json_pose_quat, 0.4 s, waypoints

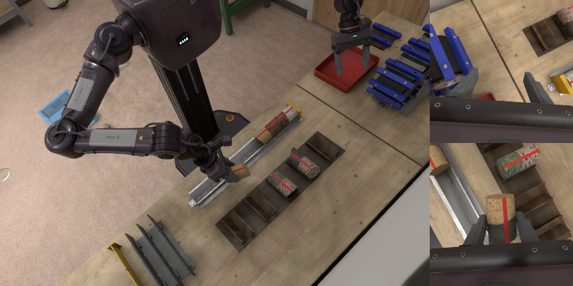R 482 -185 118, 29 37 -88, 90 -41 13, 47. L 515 335 176, 49 -30 -82, -52 -85 0, 75. Base. Camera 861 -377 982, -49 22 -84, 64 75 -18
{"right": {"position": [0.482, -0.185, 0.118], "rotation": [0.075, -0.807, -0.538, -0.231], "gripper": 0.047}, "left": {"position": [0.515, 0.335, 0.176], "rotation": [0.081, 0.917, -0.259, 0.291], "gripper": 0.075}, "base": [0.000, 0.000, 0.000]}

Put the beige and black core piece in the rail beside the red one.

{"right": {"position": [0.475, -0.104, 0.116], "rotation": [0.075, -0.664, -0.700, -0.252], "gripper": 0.034}, "left": {"rotation": [0.082, 0.917, -0.259, 0.291]}}
